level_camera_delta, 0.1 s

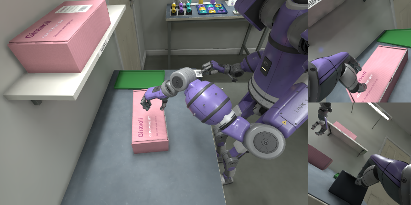R 267 675 881, -86 50 7, -50 -86 4, 0, tips 15 39 125, 16 55 127, 6 43 74, -10 40 66. L -28 546 491, -5 100 2, 93 5 -36, 42, tips 15 -18 124, 21 -75 125, 4 -75 125, -12 -76 122. Base. Camera 1552, -5 73 68, 100 6 0

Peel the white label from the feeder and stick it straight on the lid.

R499500500500500500501t501509496i501491496m500500497r500500497 L500500500500500500501t500500500i500500500m500499500r500500500 B500500500
